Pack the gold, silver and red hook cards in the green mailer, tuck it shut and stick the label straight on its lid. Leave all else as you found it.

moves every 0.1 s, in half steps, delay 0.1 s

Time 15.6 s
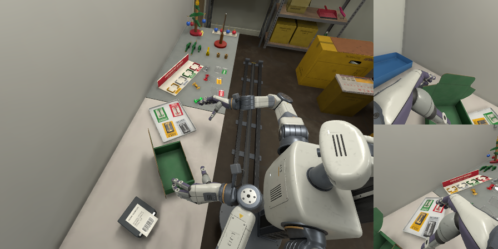C554 R529685405425559469457492590096t515488623i521606624m504606625r487607622l472604602e645694428 L505659305460557572589505545096t515512623i521394624m504394625r487393622l472396602e513658211

hold
R500496500 L500496500
R500488500e500488500 L500488500e500488500
R500478500e500476500 L500478500e500476500
R500466500e500464500 L500464500e500464500
R500456500e498458502 L500456500e500458500
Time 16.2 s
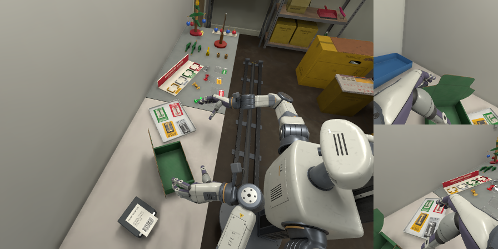C554 R529682405425559469457492590096t515488623i521606624m504606625r487607622l472604602e645690428 L505656305460557572589505545096t515512623i521394624m504394625r487393622l472396602e513654211

R500446500e496452502 L500446500e500454502
R500448500e498450502 L500448500e500452502
R500452500e500452500 L500452500e500452500
R500454500e500452500 L500454500e500454500
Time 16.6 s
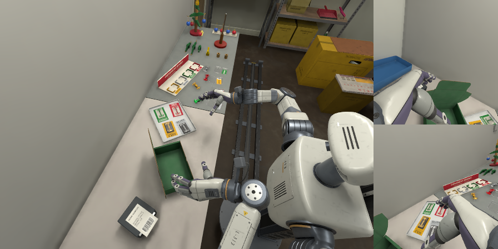C554 R529672405425559469457492590096t515488623i521606624m504606625r487607622l472604602e645680429 L505646305460557572589505545096t515512623i521394624m504394625r487393622l472396602e513645211

R500452500e500452500 L500452500e500454500
R500454500e500454500 L500454500e500454500
R500456500e500456500 L500456500e500454500
R500458500e500458500 L500458500e500456500
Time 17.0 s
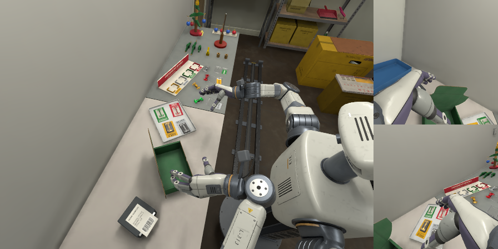C554 R529663405425559469457492590096t515488623i521606624m504606625r487607622l472604602e645671429 L505637305460557572589505545096t515512623i521394624m504394625r487393622l472396602e513636211

R500458500e500458500 L500458500e500458500
R500460500e500460498 L500460500e500460500
R500458500e500458498 L500458500e500456500
R500452500e500452500 L500452500e500452500
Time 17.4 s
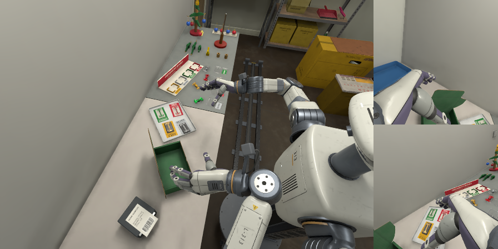C554 R529655405425559469457492590096t515488623i521606624m504606625r487607622l472604602e645663429 L505629305460557572589505545096t515512623i521394624m504394625r487393622l472396602e513627211

R500452500e500452500 L500452500e500452500
R500452500e500452500 L500452500e500452500
R500452500e500452500 L500454500e500452500
R500452500e500452500 L500454500e500452500
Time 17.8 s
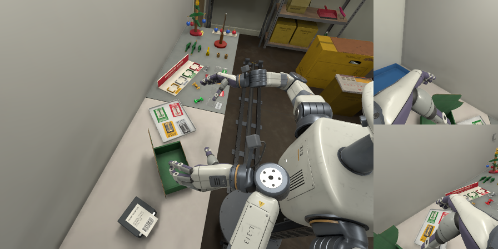C554 R529646405425559469457492590096t515488623i521606624m504606625r487607622l472604602e645653429 L505619305460557572589505545096t515512623i521394624m504394625r487393622l472396602e513618211

R500454500e500454500 L500454500e500454500
R500458500e502458498 L500458500e500456500
R500468500e504464496 L500466500e500462498
R500480500e504476496 L500480500e500474498
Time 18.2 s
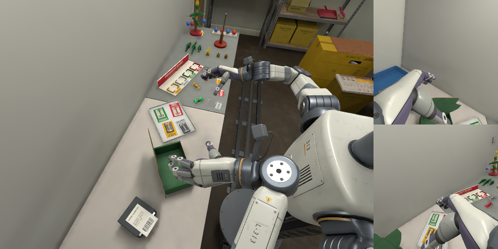C554 R529637405425559469457492590096t515488623i521606624m504606625r487607622l472604602e645645428 L505611305460557572589505545096t515512623i521394624m504394625r487393622l472396602e513609211

hold
hold
hold
R500498500
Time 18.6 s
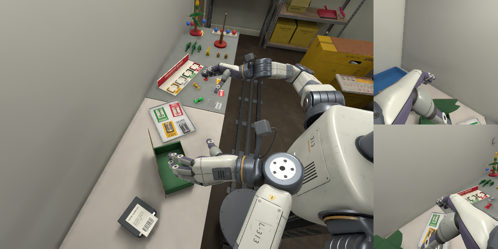C554 R529636405425559469457492590096t515488623i521606624m504606625r487607622l472604602e645644428 L505609305460557572589505545096t515512623i521394624m504394625r487393622l472396602e513608211

hold
hold
R500500498498500500500 L500498500
R498502492494498500500
R493508482486494503500
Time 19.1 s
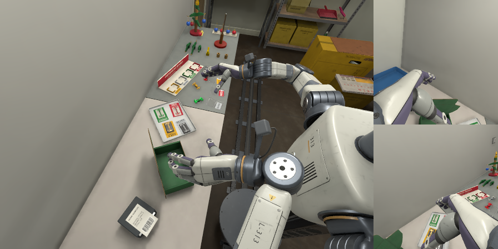C554 R529636404425558468457494590096t515488623i521606624m504606625r487607622l472604602e645644428 L505609305460557572589505545096t515512623i521394624m504394625r487393622l472396602e513608211

R488512471474490503500
R486514459462486504500
R483512447452482507500
R482510435442480509500e497524490
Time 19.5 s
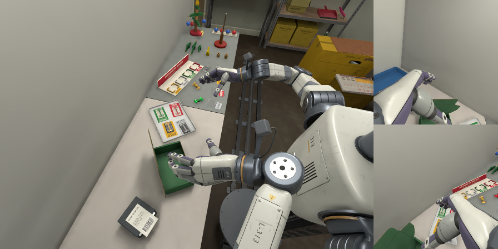C554 R526638396427547450449512585096t515488623i521606624m504606625r487607622l472604602e644647427 L505609305460557572589505545096t515512623i521394624m504394625r487393622l472396602e513608211

R480504427430480510500e493526490
R482492423416478509500e489532487
R482480425406478509500e485542483
R482468431396480510500e483544481
